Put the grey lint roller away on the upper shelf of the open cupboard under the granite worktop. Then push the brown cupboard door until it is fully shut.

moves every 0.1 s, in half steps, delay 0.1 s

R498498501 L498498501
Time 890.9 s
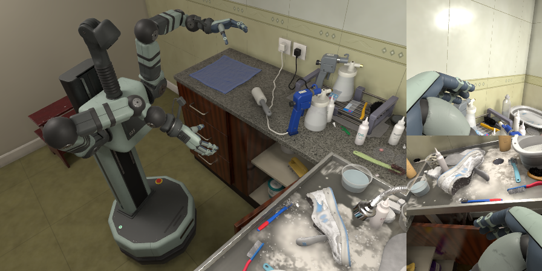C541 R488668441563555555541536416081t513490603i518589604m503590605r489590602e389621408 L522626550555545430417535457081t513510603i518411604m503411605r489410602e436603529

L511504510501502502500t500497501i500503501m500504500r500504500e505496519
L531514525501504502500t500496501i500505501m500505500r500505500e517492547
L552530540503506505500t500495501m500505500r500505500
L567544550504506507500t500495500i500505500m500505500r500505500
L574560551507506511500t500495501i500502500m500501500
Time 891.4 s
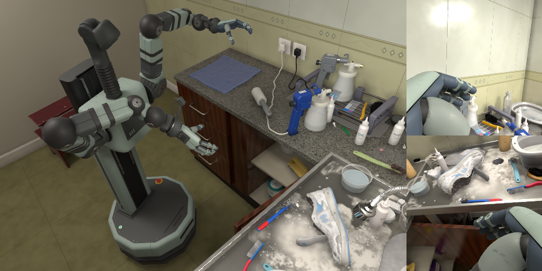C541 R488668441563555555541536416081t513490603i518589604m503590605r489590602e389621408 L530631555551548429414533461077t513506604i518416605m503415605r490415602e440602537

L571572547509504512500t500485501i500508501m500504500r500502500
L560584538514502513500t500497500i500502500m500501500
L549592530516500512500t500502499i500499500
L539598523518500512500
L532602518518500514500e563538504
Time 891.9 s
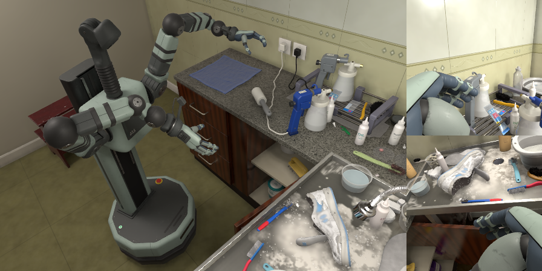C541 R488668442563555555541536416081t513490603i518589604m503590605r489590602e389621408 L547653566542561433410526467068t513500605i518420606m503418605r490418602e459609551

L523606515518500514500t500502500e561540496
L516608512518500514500e555542498
L509610512518502512500e550544501
L504610514516504512500e550546507
L500608516515508510500e548550516
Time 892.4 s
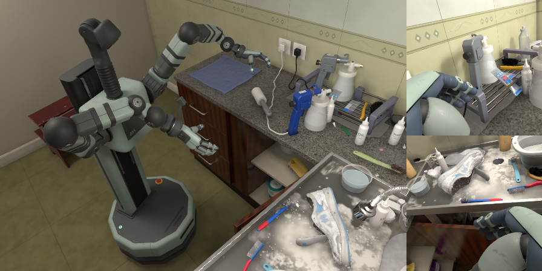C541 R488668441563555555541536416081t513490603i518589604m503590605r489590602e389621408 L552683571533576444406520472072t513503604i518418606m503418605r490418602e474619552

L496604518513510509500e546554525
L495590520508512508500
L494570518506512507500
L495544514503508503500
hold
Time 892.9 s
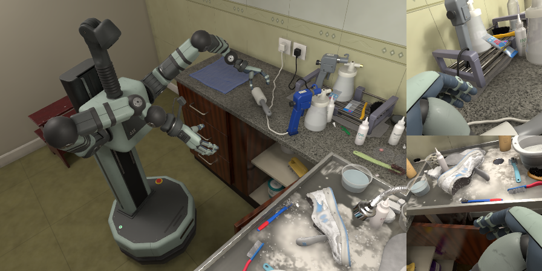C541 R489668442563555555541536416081t513490603i518589604m503590605r489590602e388621408 L551707576521583448403514483072t513503604i518418606m503418605r490418602e485632560

hold
hold
hold
hold
L496496499
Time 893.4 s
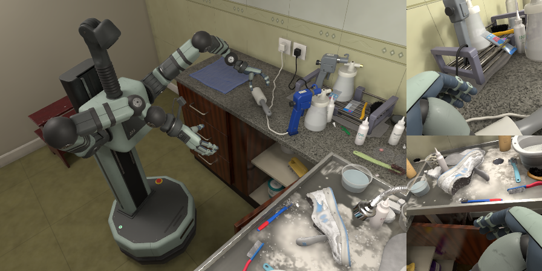C541 R488668441563555555541536416081t513490603i518589604m503590605r489590602e388621408 L551708576521583448402514483072t513503604i518418606m503418605r490418602e486634561

hold
hold
hold
L498500499
L501516498
L503536497
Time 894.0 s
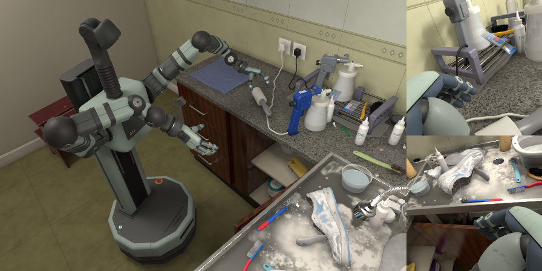C541 R488668442563555555541536416081t513490603i518589604m503590605r489590602e388621408 L551708576521583448402514483072t513503604i518418606m503418605r490418602e485633561

L503546497
L501546496
L499544496
L497542497t500498500i500501500m500502500r500502500
L499538496t500495500i500504500m500505500r500505500
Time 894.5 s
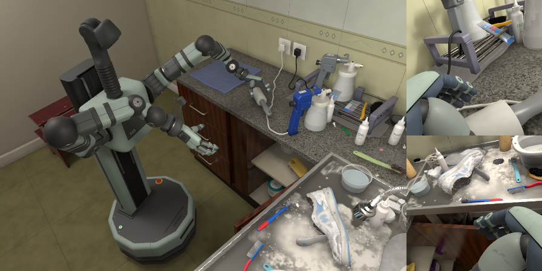C541 R488668442563555555541536416081t513490603i518589604m503590605r489590602e388621408 L552719575521583448402514483072t513503604i518418606m503418605r490418602e489640563

L499532498t500495500r500505500
L498518501t500495500i500504500m500505500r500505500
L498504499t500495500i500504500m500505500r500505500
Lt500495500i500504500m500505500r500505500
Lt500495500i500504500m500505500r500505500
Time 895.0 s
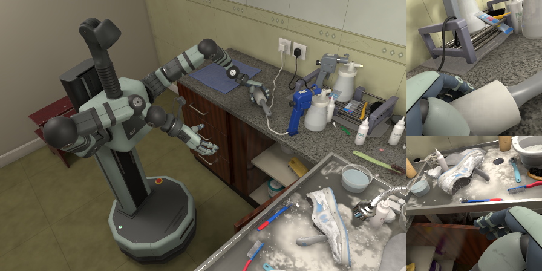C541 R488668442563555555541536416081t513490603i518589604m503590605r489590602e388621408 L552726575521583448402514483060t513497605i518423606m504425605r490424602e491644565

Lt500496500i500504500m500505500r500505500
Lt500496500i500504500m500505500r500505500
Lt500496500i500504500m500505500r500505500
Lt500496500i500504500m500505500r500505500
Lt500496500i500504500m500505500r500505500
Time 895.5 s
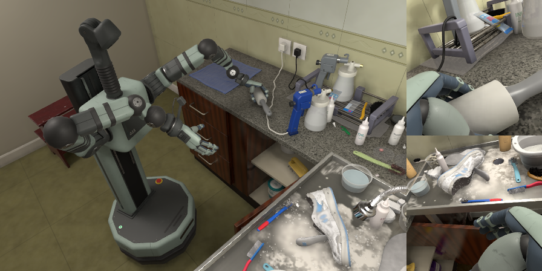C541 R488668442563555555541536416081t513490603i518589604m503590605r489590602e388621408 L552726575521583448402514483047t513491605i518429606m504432605r490432602e491644564

Lt500501500i500499500m500502500r500505500
Lt501489499i500505499m500502499r500502500
Lt501476495i500511498m500505498
L498494499t502467491i500517497m500508497
L495476489499500496500t502470492i500517497m500509498
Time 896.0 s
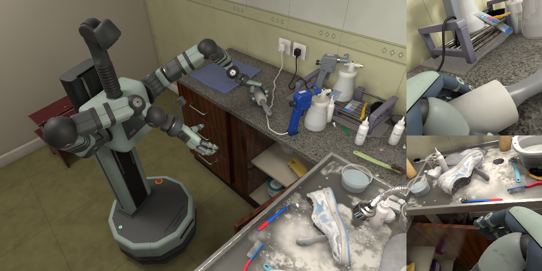C541 R488668442563555555541536416081t513490603i518589604m503590605r489590602e388621408 L552726575521583448402514483042t513488604i518431605m504435605r490437602e491644564

L488454472498500492500t503470492i499521497m500512498r500503500
L481446443496496486500
L475450415493492481500i499521496m500513497e485456436
L473462399492488479500t504470491
L472474394493488481500r500504499
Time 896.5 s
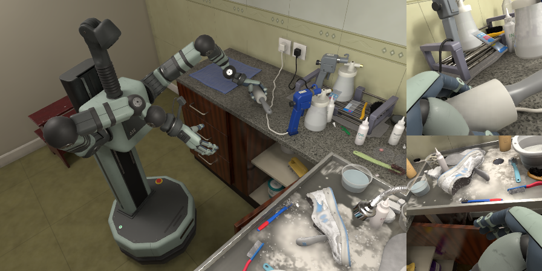C541 R488668442563555555541536416081t513490603i518589604m503590605r489590602e388621408 L549717564530579447405522480039t512486604i517432605m503435605r490439602e488636556

L471484390492488486500
L469492390493488488500
L471498398494488491500e473488399
L473502408495488495500e461490386
L476506417496490499500e449492385
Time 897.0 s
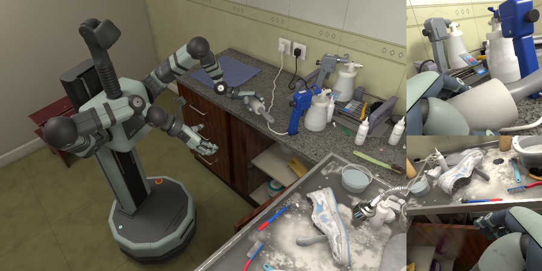C541 R488668442563555555541536416081t513490603i518589604m503590605r489590602e388621408 L543713536546571447412533467039t513486604i517432605m503436605r489441602e482629534

L478508431496492501500e448490412
L481506443496492501500e456490445
L484504448499490502500e467494461
L484512438498488507500e472504458
L478520419497486513500t501469491m501510497e481508468
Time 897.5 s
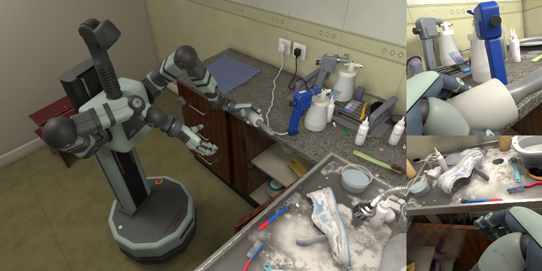C541 R488668441563555555541536416081t513490603i518589604m503590605r489590602e388621408 L538716517550570449414531459039t513486604i517432605m503436605r489441602e470627514

L478524417498484517500e489506480
L482520432499486519500e488502487
L487516458500490515500e491502488
L493506483
hold
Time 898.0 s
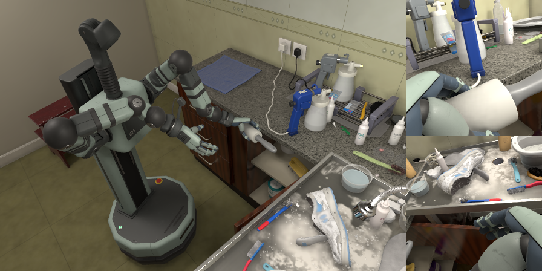C541 R488668441563555555541536416081t513490603i518589604m503590605r489590602e388621408 L534721499546576454416519449039t512486604i517433605m503436605r489441602e466628508

hold
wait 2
L499500502
hold
hold
L499498502
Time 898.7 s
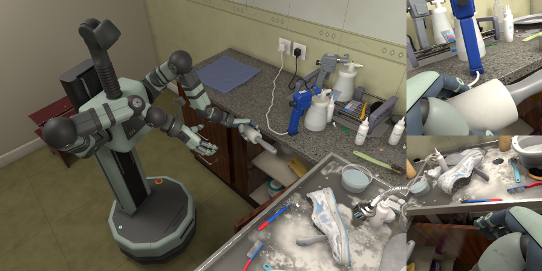C541 R488668441563555555541536416081t513490603i518589604m503590605r489590602e388621408 L534722499545576454416519449039t512486604i517433605m503436605r489441602e466628508

hold
R499500502
R499506502e502508499 L498504501e502506501
R499518502e502520499 L498516501e502518501
R498530501e502534499 L498530501e501532502
R498540501e502542499 L499540502e500542500
R498548501e503548497 L499550502e503550497
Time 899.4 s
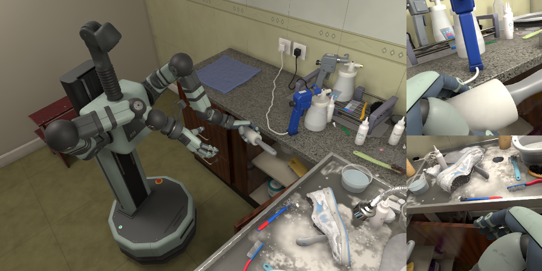C541 R488672441563555555541536416081t513490603i518589604m503590605r489590602e389625408 L534726499545576454416519449039t512486604i517433605m503436605r489441602e466632508

R499552502e505548497 L498552501e505552497
R499550502e504546499 L498548501e505550497
R499544502e504544499 L498544501e502546499
R497540503e502544499 L499542502e500544500
R496540501e502544499 L499540502e501542502
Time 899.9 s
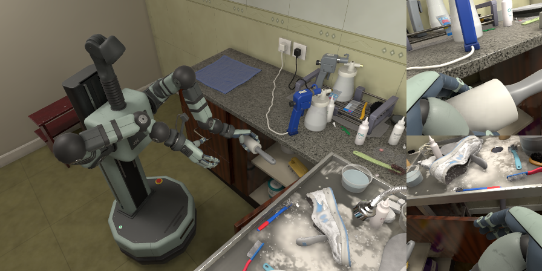C541 R488686441563555555541536416081t513490603i518589604m503590605r489590602e389637407 L534739499545576454416519449039t512486604i517433605m503436605r489441602e467645507

R498540501e502544499 L498540501e501542502
R498540501e502544499 L498540501e501542502
R499542502e504544499 L498542501e500544500
R499542502e504544499 L499540502e500542500
R499540502e502542499 L499538502e501540502
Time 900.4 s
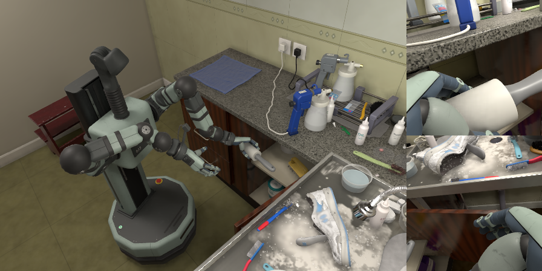C541 R488697441563555555541536416081t513490603i518589604m503590605r489590602e389649407 L534751499545576454416519449039t512486604i517433605m503436605r489441602e467657507

R498540501e502542499 L498538501e501540502
R498538501e502542499 L498538501e501540502
R498530501e501540502 L498532501e497534503
R499518502e499530502 L498518501e493522506
Le497508503
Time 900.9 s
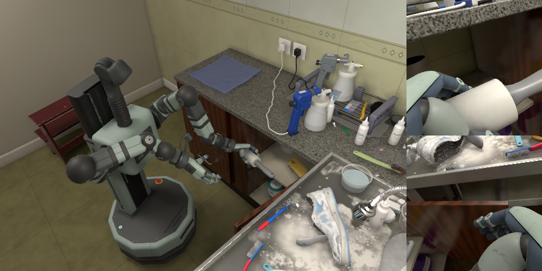C541 R488708441563555555541536416081t513490603i518589604m503590605r489590602e389660407 L534761499545576454416519449039t512486604i517433605m503436605r489441602e467667507

hold
hold
hold
L501500502
L504504507498498501500
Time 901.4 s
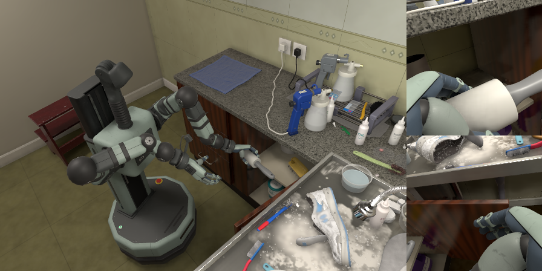C541 R488708441563555555541536416081t513490603i518589604m503590605r489590602e388661408 L534762499545576454416519449039t512486604i517433605m503436605r489441602e466668508

L514516523498490501500
L525528541498480501500
L538542558496470501500
L550550570494464502500
L557554574496462501500
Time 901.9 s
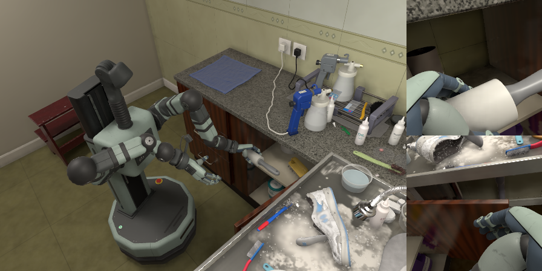C541 R488708441563555555541536416081t513490603i518589604m503590605r489590602e388661408 L539768507551576459424517438039t512486604i517433605m503436605r489441602e472674508

L559552575497462503500
L561550575497462503500
L565548574497462505500
L567546573500462506500
L569544571498462507500
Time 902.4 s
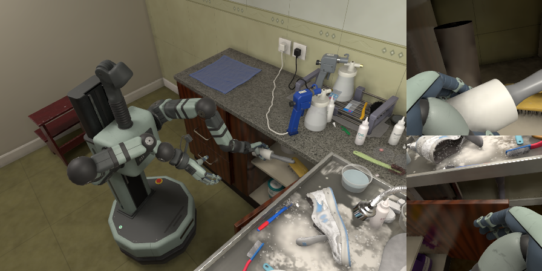C541 R488708441563555555541536416081t513490603i518589604m503590605r489590602e388661408 L556782527560576476449513415039t512486604i517433605m503436605r489441602e485689514

L567546571498462509500
L563550572498462509500
L551560567500464508500
L539568560500468506500
L520572542499478504500
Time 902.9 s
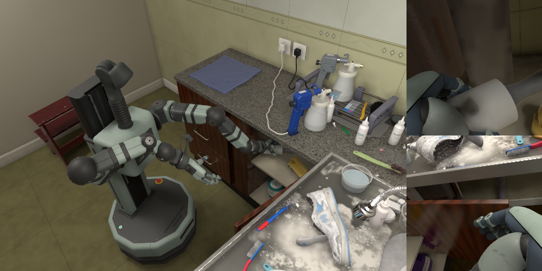C541 R488708442563555555541536416081t513490603i518589604m503590605r489590602e388661408 L573797546558581496480510402039t512486604i517433605m503436605r489441602e494711523

L505568528499486502500
L499556513
L497544505499496498500t501479495i501513498m500507498r500501500
L498532501t500495500i500503500m500502500
L498522501t500501500i500499500m500499500r500499500
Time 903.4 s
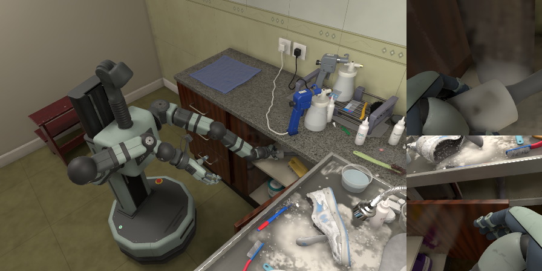C541 R488708442563555555541536416081t513490603i518589604m503590605r489590602e388661408 L575814553556583503492509401039t512486604i517432605m503436605r489441602e492735527

L498508501
Lt500499500i500499500m500499500r500498500
R500500500 Lt500499500i500499500m500499500r500498500
Lt500502500i500496500m500496500r499495501
Lt501507500i500493500m500493500r499487501
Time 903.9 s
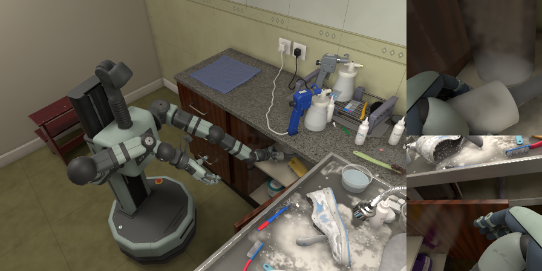C541 R488708441563555555541536416081t513490603i518589604m503590605r489590602e388661408 L575817553557582504493510401045t512490605i517430605m503434605r490440601e490741527

Li500494500r499485501
R498504494499498498500 Lt501503500i500497500m500497500
R495510483497496497500 Lt500501500i500498500m500498500r499486500
R494518469497494495500 L494492500t500503500i500495500m500495500r499485499
R491524459497494495500 L491474498499502502500t500507500i500492500m500492500r499482498
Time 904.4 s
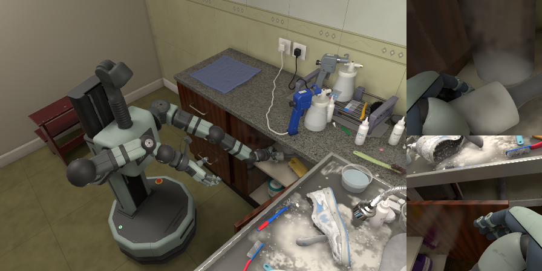C541 R488709440563554555543535417081t513490603i518589604m503590605r489590602e388662406 L575817553557582504493510401057t513495605i517424605m503428605r490426602e490741527

R489530451496492493500 L493450488t500509500i500491500m500490500r500489499
R488534445494490491500 L491430473496502501500i500495500r500499501
R488538441494488491500 L487426452493504504500r500505502e508404475
R490540440494488491500 L486432431487504506500i500501500e498414469
R491542442495490491500 L473456420483506507500i500502500e493428475
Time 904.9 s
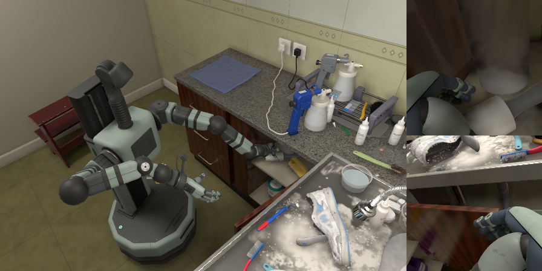C541 R486718427562553558552528419081t513490603i518589604m503590605r489590602e380673396 L573804548555583500491506401077t513505605i517414605m503417605r489413602e494721524

R491542444494490491500 L457484416482506509500i500502500
R494544446494488491500 L439512425482506509500
R496544447494488491500 L427530437481506507500
R496548447494490491500 L419542451481506507500
R499548449494490491500 L416544462483506507500
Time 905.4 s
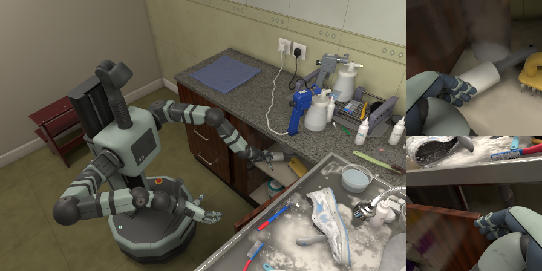C541 R484730412559551562562520424081t513490603i518589604m503590605r489590602e373687388 L560802527549586484486490402076t513505605i517416605m503417605r489415602e492706519

R502550452494488491500 L411544476483506507500
R507550455493488489500 L407546485484506508500
R513550457493486489500 L406542496484506508500
R520550459493486487500 L405538507481506507500
R532546471490484486500 L404530521481506507500
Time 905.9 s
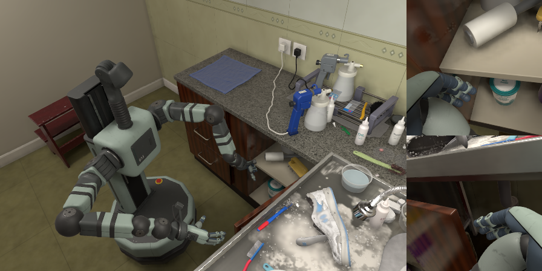C541 R486743399556550566572510431081t513490603i518589604m503590605r489590602e373697385 L536814520542585468482474405076t513505605i517417605m503417605r489415602e492703521

R541538483490484486500 L403522534482506509500
R551526499490484486500 L410510549482508509500
R557518512492484486500 L417500561481508507500e514488560
R553510521493486487500 L428490571483506507500
R544506524493488489500 L437480575485506506500
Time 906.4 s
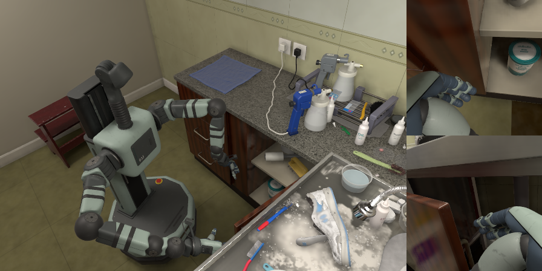C541 R497752396552549570582495442081t513490603i518589604m503590605r489590602e387704385 L511818530534581452479456412076t513505605i517417605m503417605r489415602e496701532

R533504522494490491500 L452478569489504505500
R524504520496492493500 L465480555491504505500
R514504513 L480486534
hold
R498498501 L499498502
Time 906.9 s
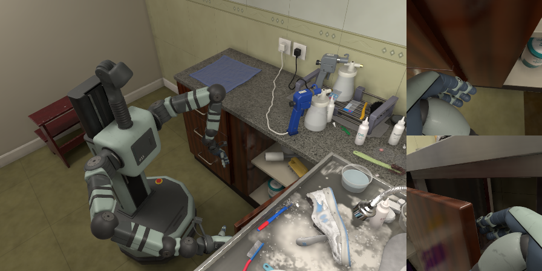C541 R506754401549548572586487450081t513490603i518589604m503590605r489590602e396708387 L499813544529577443478447418076t513505605i517417605m503417605r489415602e496696554

hold
hold
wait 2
R498496501
hold
hold
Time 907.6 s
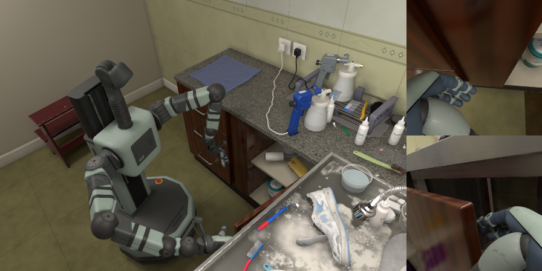C541 R506754401550548572586487450081t513490603i518589604m503590605r489590602e396708387 L499813544529577443478447418076t513505605i517417605m503417605r489415602e496696554

R497500503498500499500
R490500515495496497500
R481498530492492494500
R477498539490490492500e484504494
R475498546489490490500e484504494
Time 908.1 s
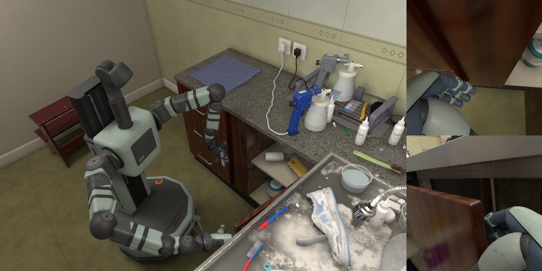C541 R504754404549549572587484453081t513490603i518590604m503590605r489590602e395707387 L499813544529577443478447418076t513505605i517417605m503417605r489415602e496696554

R472498559487488489500
R472498574484484488500
R470498591481480484500
R471498603479480483500
R475498610479480483500
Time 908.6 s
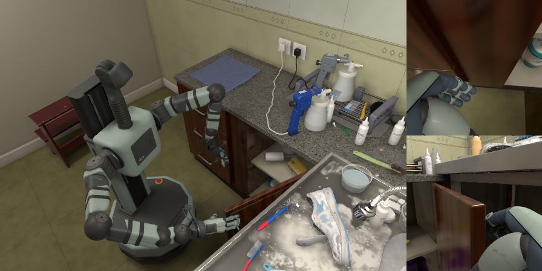C541 R497754421545554571589469467081t513490603i517590604m503590605r489590602e391706386 L499813544529577443478447418076t513505605i517417605m503417605r489415602e496696554

R480498613481480482500
R487498613481482482500
R495498613481484484500
R501498614484486486500e559508526
R508498614484488488500e564510531
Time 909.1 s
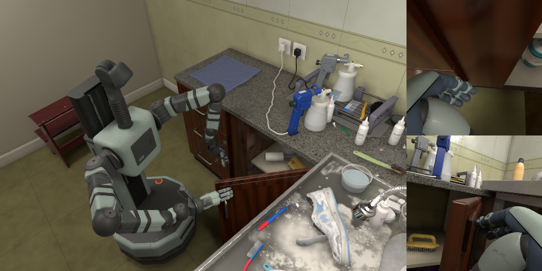C541 R493754450542560568586451490081t513490603i517589604m503590605r489590602e400705389 L499813544529577443478447418076t513505605i517417605m503417605r489415602e496696554

R513498612484490488500
R521496610486490487500
R527498609487492489500
R533496607487496491500
R538498606488498493500
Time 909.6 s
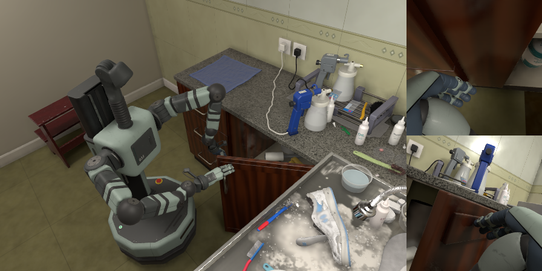C541 R497754480543565563581441505081t513490603i518589604m503590605r489590602e418707400 L499813544529577443478447418076t513505605i517417605m503417605r489415602e496696554

R546498602490498492500e568508577
R550496596490500492500e560512577
R553496589490502494500
R552498577493504496500
R548498564495504495500 L498498501
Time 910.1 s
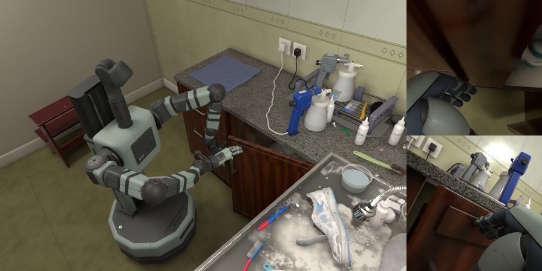C541 R510754506546568557577437513081t513490603i518589604m503590605r489590602e436708421 L499813544529577443478447418076t513505605i517417605m503417605r489415602e497696554

R542498551495504497500
R538498542495504497500
R532496535497504497500
R528498528498504499500
R525498522498504499500
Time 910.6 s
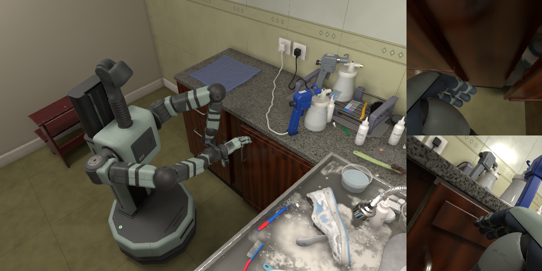C541 R522754520550569552575436513081t513490603i518589604m503590605r489590602e442711437 L499813545529577443478447418076t513505605i517417605m503417605r489415602e497696554

R522498519498504499500e507516527
R517498516
R514498513500502500500
hold
hold
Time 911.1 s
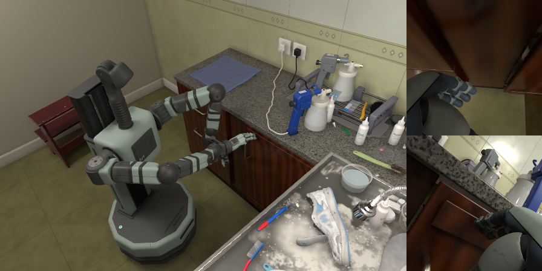C541 R528754525552570550575435512081t513490603i517588604m503590605r489590602e444713445 L499813545529577443478447418076t513505605i517417605m503417605r489415602e496696554

hold
R478500487
R454500473i501502499
R433498458i500501500
R424498454
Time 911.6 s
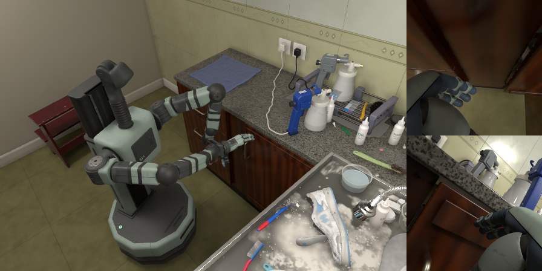C541 R524754522552569550575435511081t513490603i518589604m503590605r489590602e443712440 L499814545529577443478447418076t513505605i517417605m503417605r489415602e496696554

R431498460
R449498470
R473498484
R490500494
hold
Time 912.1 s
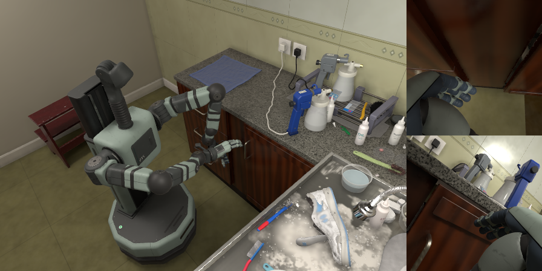C541 R510754513552570549575435511081t513490603i518590604m503590605r489590602e439707428 L499813544529577443478447418076t513505605i517417605m503417605r489415602e496696554

hold
hold
hold
hold
hold
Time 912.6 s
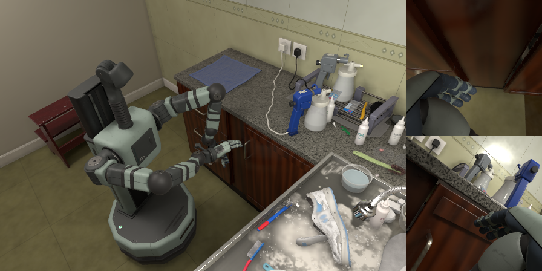C541 R509754513552570549576436511081t513490603i518590604m503590605r489590602e439707428 L499813545529577443478447418076t513505605i517417605m503417605r489415602e496696554

hold
hold
hold
hold
hold
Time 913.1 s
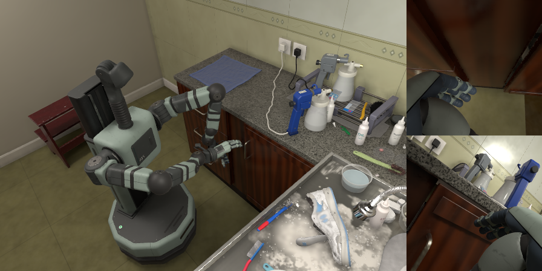C541 R509754513552570549576436511081t513490603i518590604m503590605r489590602e439707428 L499813545529577443478447418076t513505605i517417605m503417605r489415602e496696554

done
